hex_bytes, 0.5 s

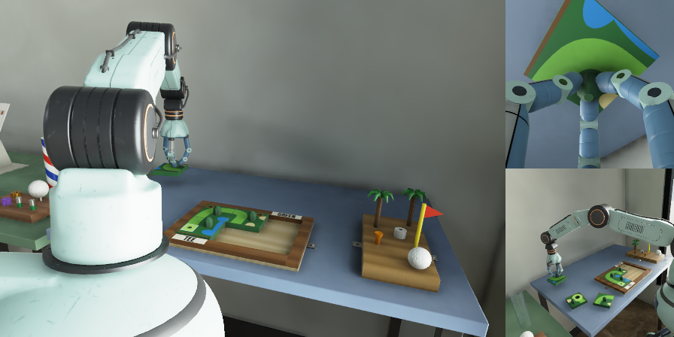R -255 335 1148, 0 100 0, 7 0 100, 14, tips 0 -16 146, 13 7 146, -13 7 146. Base. Camera 410, 1 29 96, 100 -4 0

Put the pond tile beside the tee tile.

4A635F67B808814856D518008617AA79E7C577686B7BC786800800800
